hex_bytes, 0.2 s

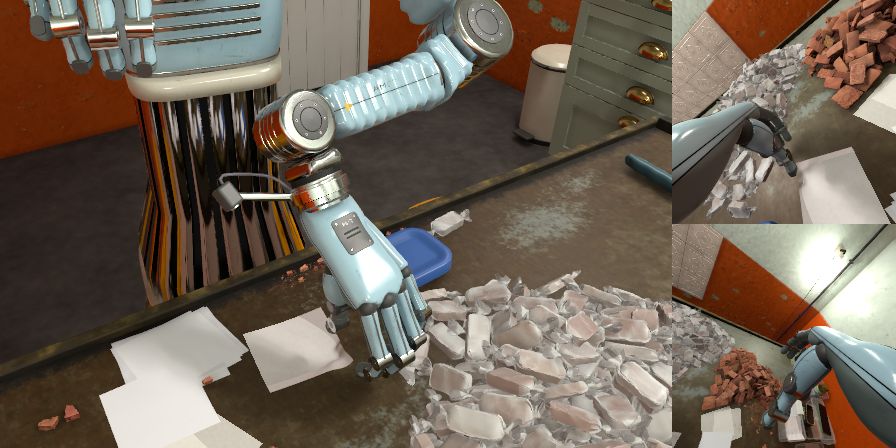R -137 150 450, 0 100 0, 17 0 -98, 108, tips 16 23 126, 25 155 127, 7 155 127, -11 156 122, -28 156 103. L 20 536 520, -15 98 17, -63 -22 74, 44, tips 16 -58 128, 25 -119 128, 7 -119 127, -11 -120 123, -27 -123 106. Camera 590, 0 58 81, 100 0 0

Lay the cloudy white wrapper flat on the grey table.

8008008008008008000008008008008008008008008008008008008008008008007578CA6BF84380380096C800800800800800800800800800800800800800800800
